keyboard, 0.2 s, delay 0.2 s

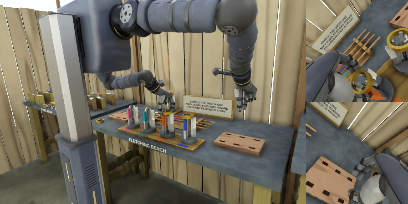R 381 257 833, 0 100 0, 63 0 77, 28, tips 15 26 124, 23 68 125, 7 69 126, -10 40 66, -22 39 59. L 54 303 1008, 1 100 -1, -81 1 -58, 52, tips 16 -13 125, 24 -80 126, 6 -80 126, -10 -43 56, -22 -42 51. Base. Camera 1221, -2 24 97, 100 6 0

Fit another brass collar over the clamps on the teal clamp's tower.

R> x1 L> d8 r20 w17 q1 z13 thumb 0 6 0 index 0 -7 0 middle 0 -7 0 ring 0 2 3 little 0 2 4
